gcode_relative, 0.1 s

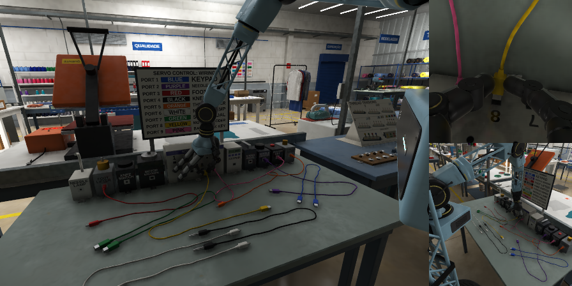R 770 -211 60, 17 -10 -98, 41 91 -2, 9, tips 0 -19 175, 30 126 156, 0 13 176, -30 126 155. Camera 196 412 451, 61 -73 -30, -77 -64 -1

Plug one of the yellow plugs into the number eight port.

G91 G1 X3.2 Y-1.8 Z0.3 A-0.6 B0.2 C0.0 S0.0
